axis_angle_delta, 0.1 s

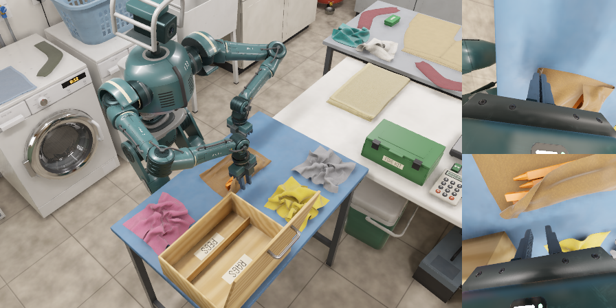R 476 -16 861, 14 1 -99, 2 100 1, 26. L 279 180 825, 0 -1 -100, 100 -1 0, 2. Base. Camera 1140 -798 2084, -48 51 -72, 75 66 -4

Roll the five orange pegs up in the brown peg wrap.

right position: 0.0 -1.0 -0.7; rotation: 0.60 -0.31 -0.74 0.4; gripper: 1.1
left position: 0.0 0.0 0.0; gripper: 0.0
base: 0.0 0.0 0.0
